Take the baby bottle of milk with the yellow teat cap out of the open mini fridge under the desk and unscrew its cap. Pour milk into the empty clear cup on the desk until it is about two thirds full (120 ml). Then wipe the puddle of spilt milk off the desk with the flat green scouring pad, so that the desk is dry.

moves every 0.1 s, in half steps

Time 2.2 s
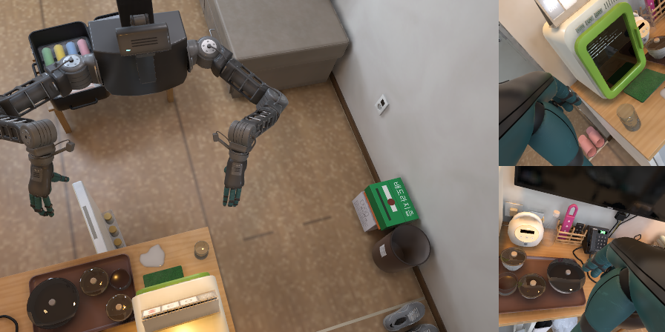C565 R391820360516599495476500403096t515488623i521606624m504606625r487607622e324824426 L521840381493600493501507600096t515512623i521394624m504394625r487393622e564845474

hold
E490504
E465513
E431526
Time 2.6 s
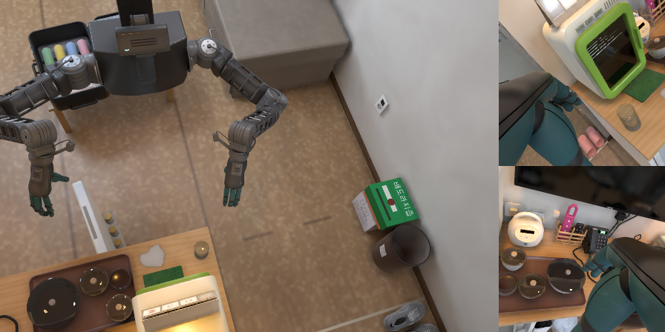C565 R391820360516599496476500403096t515488623i521606624m504606625r487607622e324824426 L521840381493600493501507600096t515512623i521394624m504394625r487393622e564845474

E399538
E380546
E380546
E399539
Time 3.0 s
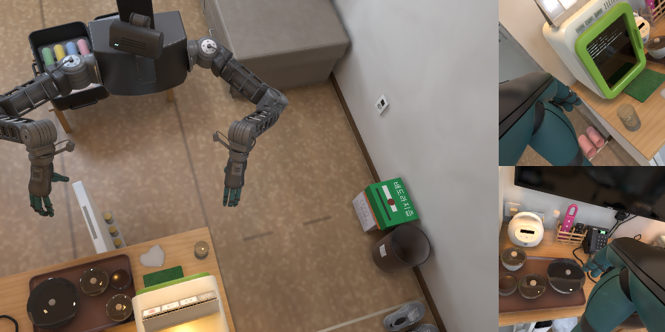C565 R391820360516599496476500403096t515488623i521606624m504606625r487607622e324824426 L521840381493600493501507600096t515512623i521394624m504394625r487393622e564845474

E433526
hold
hold
hold
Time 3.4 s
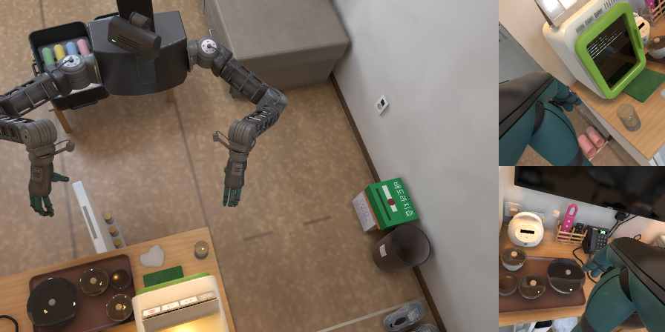C565 R391820360516599495476500403096t515488623i521606624m504606625r487607622e324824426 L521840381493600493501507600096t515512623i521394624m504394625r487393622e564845474

hold
hold
hold
hold
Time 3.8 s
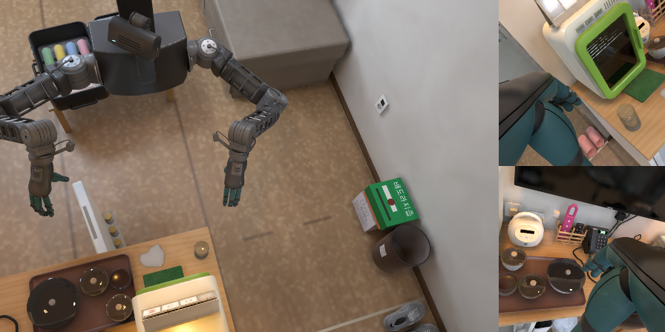C565 R391820360516599495476500403096t515488623i521606624m504606625r487607622e324824426 L521840381493600493501507600096t515512623i521394624m504394625r487393622e564845474

B500500503
B501500509
B501500517
B502500525
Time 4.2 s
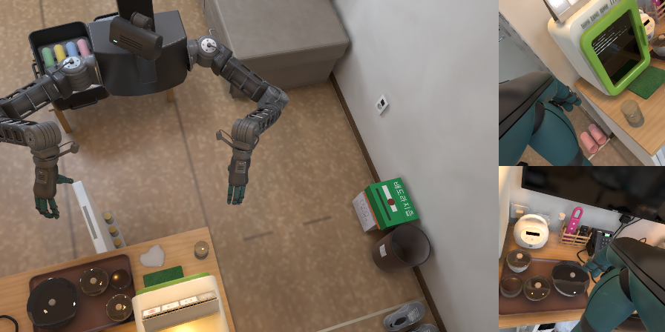C565 R396820358516599496479499402096t515488623i521606624m504606625r487607622e326824423 L526840383493600493497507600096t515512623i521394624m504394625r487393622e565845477

B502500533
B503500541
B503500548
B504499554
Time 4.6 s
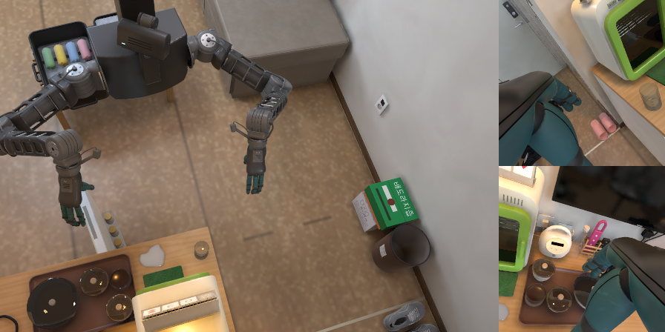C565 R416820353516599498491500400096t515488623i521606624m504606625r487607622e337824410 L542840395494600492485507599096t515512623i521394624m504394625r487393622e568845491

B504499560
B505500565
B505499570
B505498575
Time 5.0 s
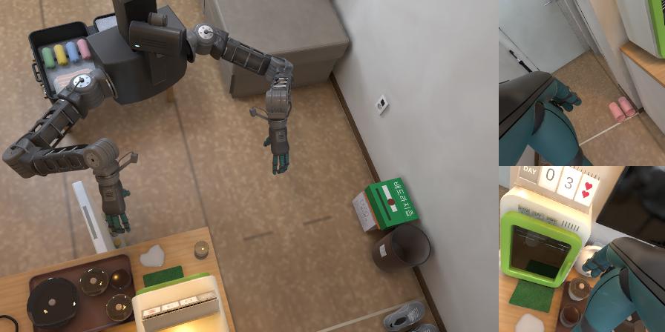C565 R448820350517599502511500401096t515488623i521606624m504606625r487607622e359824391 L563840415496600491466507594096t515512623i521394624m504394625r487393622e570845514

B505498579
B505498581
B504498584
B504498585
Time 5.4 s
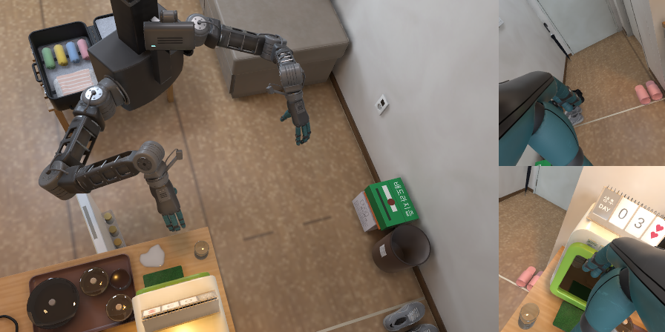C565 R486820355516599505535500406096t515488623i521606624m504606625r487607622e389824374 L582840446498600490444507583096t515512623i521394624m504394625r487393622e566845543

B504498586
B504497586
B503497586
B503497584
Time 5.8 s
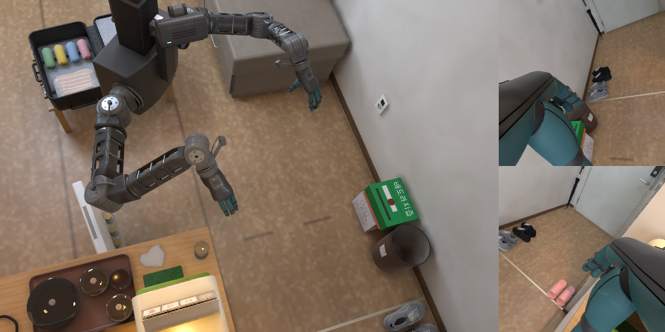C565 R523820371514599509557500418096t515488623i521606624m504606625r487607622e425824364 L593840483500600490425507566096t515512623i521394624m504394625r487393622e553845573

B503498581
B502498578
B501498575
B501498570
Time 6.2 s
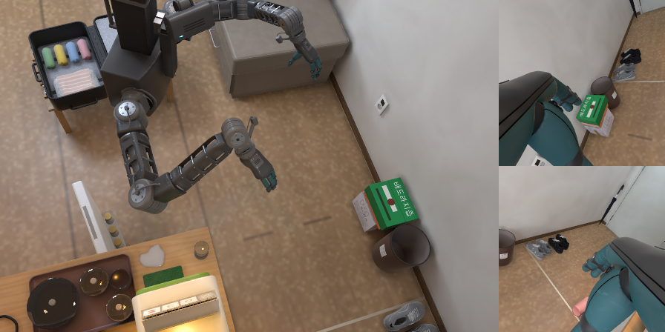C565 R551820392511599512574500433096t515488623i521606624m504606625r487607622e458824364 L594840518503600491412507548096t515512623i521394624m504394625r487393622e535845596

B501498565
B501498560
B501499554
B501499547
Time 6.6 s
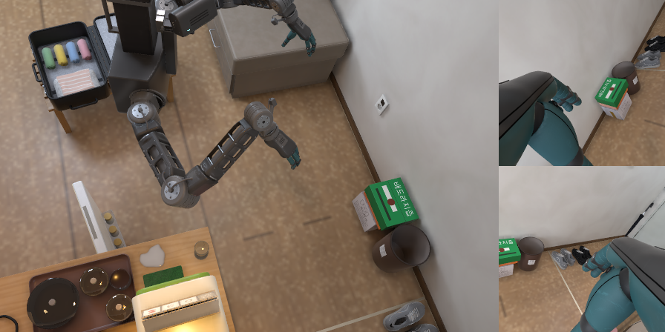C565 R569820413509599514584500446096t515488623i521606624m504606625r487607622e483824369 L590840543504600491406507532096t515512623i521394624m504394625r487393622e517845611

B500499540
B500499533
B500500525
B500500517
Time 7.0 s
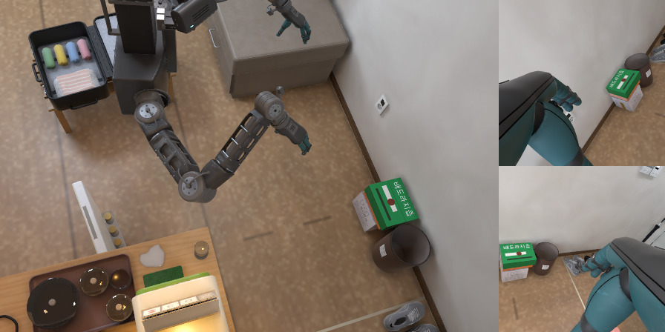C565 R577820424508599514589500454096t515488623i521606624m504606625r487607622e497824374 L586840556505600492403507523096t515512623i521394624m504394625r487393622e506845618

B500500509
hold
hold
hold
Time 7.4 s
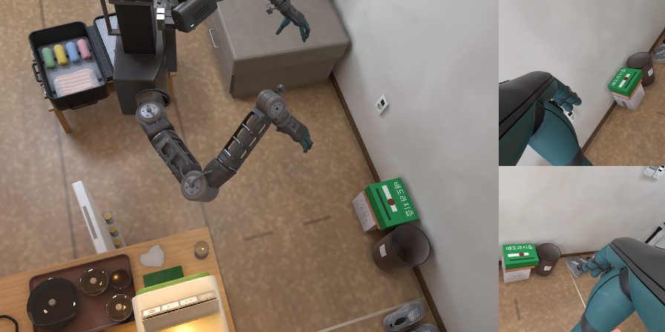C565 R577820426508599515589499455096t515488623i521606624m504606625r487607622e499824375 L585840558505600492403507522096t515512623i521394624m504394625r487393622e504845619

hold
hold
R500502500
R499506506502500503500
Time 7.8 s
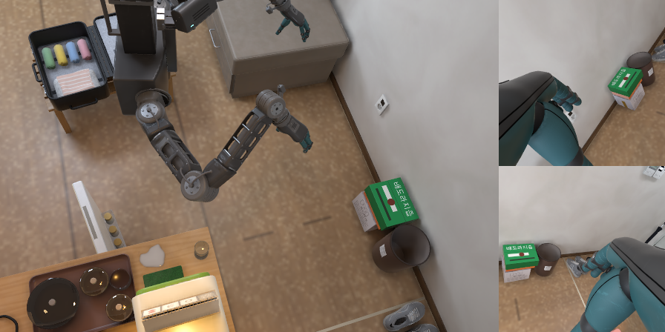C565 R577821426508599515589500455096t515488623i521606624m504606625r487607622e499824375 L585840558505600492403507522096t515512623i521394624m504394625r487393622e504845619

R497512510506498505500
R496518515509496508500
R494524519510496510500
R492530526514496512500
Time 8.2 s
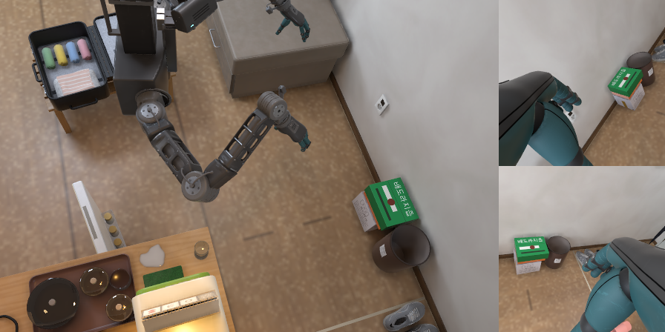C565 R576825430501598521590508458096t515488623i521606624m504606625r487607622e499825375 L585840558505600492403507522096t515512623i521394624m504394625r487393622e504845619

R488536531518494517500e507520502
R485540536520494520500e507524502
R483544540524494522500e508526504
R478544544526494525500e508528504
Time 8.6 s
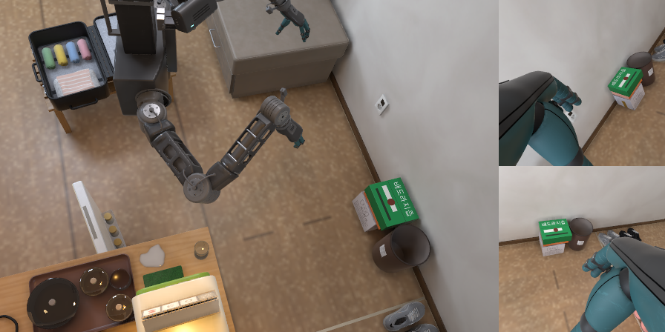C565 R572833438486592537589528464096t515488623i521606624m504606625r487607622e500830375 L585840558505600492403507522096t515512623i521394624m504394625r487393622e504845619

R473544548529494528500e504526502
R467544550531494532500e505530504 Le500500500
R463544550532494536500e506534505
R458538551534494539500e502536503
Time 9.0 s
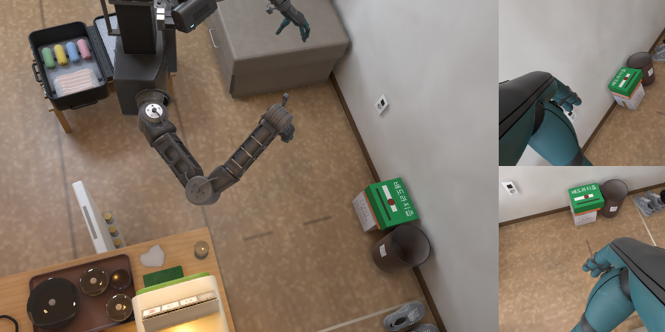C565 R564842450464575555581555478096t515488623i521606624m504606625r487607622e501836376 L585840558505600492403507522096t515512623i521394624m504394625r487393622e504845619

R456532551537496542500e500542503
R452526549539498546500e498546504
R449522546540498550500e495548504
R450512540542498553500e492548503
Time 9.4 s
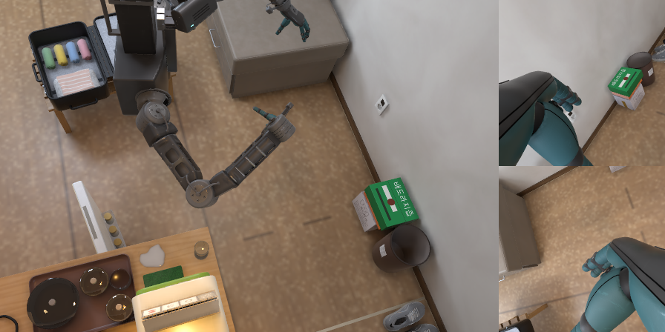C565 R553846461442540571557582500096t515488623i521606624m504606625r487607622e501845377 L585840558505600492403507522096t515512623i521394624m504394625r487393622e504845619

R451504534542500556500e491548504
R456494528542500559500e484552502
R460486520542500563500e482552503
R465482514543500570500e479556506
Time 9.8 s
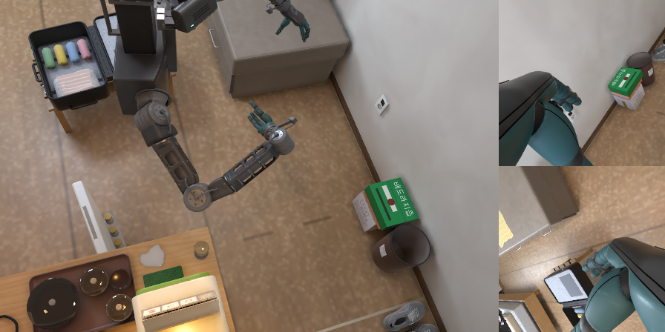C565 R544842466436489576517594528096t515488623i521606624m504606625r487607622e498856377 L585840558505600492403507522096t515512623i521394624m504394625r487393622e504845619

R472480509544498579500e480560510
R484480505542494589500e479564516
R496484498539488596500e481570524
R508490491540482600500e480572530
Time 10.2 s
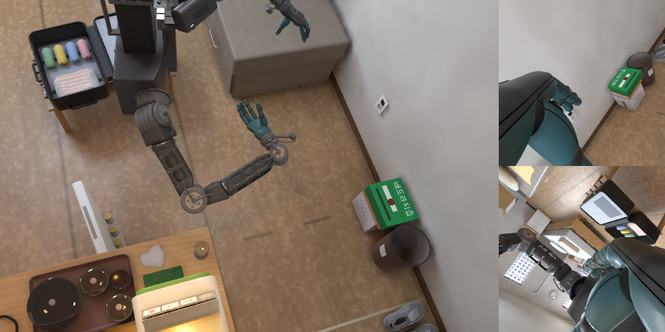C565 R542836466460432561458573554096t515488623i521606624m504606625r487607622e494869381 L585840558505600492403507522096t515512623i521394624m504394625r487393622e504845619

R521500482541476602500e474574532
R533512470541470602500e471572534
R543528458544466599500e462570536
R549546448546464595500e455568536
